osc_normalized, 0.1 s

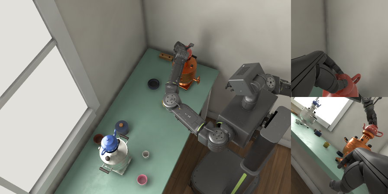R 289 -329 67, 36 42 -83, 68 49 54, 19, tips 13 17 104, 13 62 105, 5 36 63, -9 34 55, -18 33 50. L 603 -227 377, -5 -70 -71, -99 15 -8, 5, tips 13 -26 104, 13 -49 105, 6 -37 56, -8 -35 49, -18 -34 45. Base. Camera -131 777 1748, 42 -35 -84, -74 -67 -9

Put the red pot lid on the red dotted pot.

[0.000, 0.000, 0.000, 0.000, 0.000, 0.000, 0.51, 0.000, 0.000, 0.000, 0.000, 0.000, 0.000, 0.000, 0.000, 0.000, 0.000, 0.000, 0.000, 0.000, 0.000, 0.000, 0.000, 0.000, 0.000, 0.000, 0.000, 0.000, 1.00, 0.000, 0.000, 0.000, 0.000, 0.000, 0.000, 0.000, 0.000, 0.000, 0.000, 0.000, 0.000, 0.000, 0.000, 0.000, 0.000, 0.000, 0.000]
